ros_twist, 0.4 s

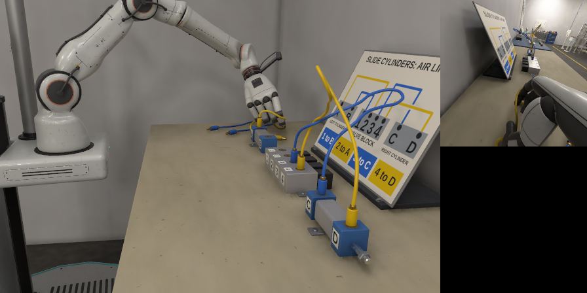R 767 -30 38, 43 -14 -89, -30 -96 1, 26, tips 23 34 157, 23 101 158, 9 62 105, -14 57 94, -31 56 85. Base. Camera 244 -1207 332, 24 93 -28, 97 -25 0

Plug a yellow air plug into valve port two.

twist: {linear: {x: -0.036, y: 0.032, z: 0.056}, angular: {x: -0.01, y: -0.03, z: 0.07}}
gripper: {position: 0.052}
thumb: {thumb_x: -0.004, thumb_y: -0.029, thumb_z: 0.036}
index: {index_x: -0.001, index_y: 0.022, index_z: 0.041}
middle: {middle_x: 0.000, middle_y: 0.000, middle_z: 0.000}
ring: {ring_x: 0.000, ring_y: 0.000, ring_z: 0.000}
little: {little_x: 0.000, little_y: 0.000, little_z: 0.000}
cmd_vel: {linear: {x: 0.000, y: 0.000}, angular: {z: 0.000}}
